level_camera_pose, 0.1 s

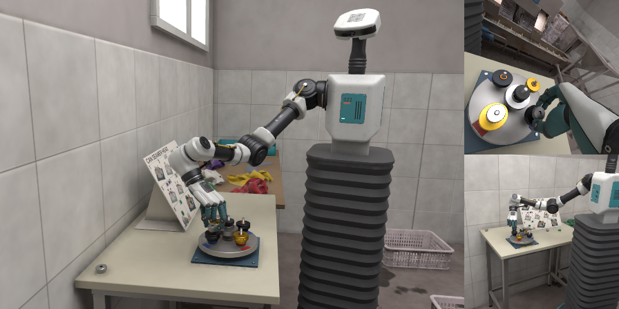R -51 426 1011, 0 100 0, 83 -1 -56, 26, tips 15 26 124, 24 67 125, 6 68 125, -10 40 66, -21 39 60. Base. Camera 1379, 0 20 98, 100 -2 0
R487606503500600500583499444026t500500500i500500500m500500500r500500500l500500500 B500500500

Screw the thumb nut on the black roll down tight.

R487607503500600500589500454011t500507498i499499499m500495499r500500498l500501498
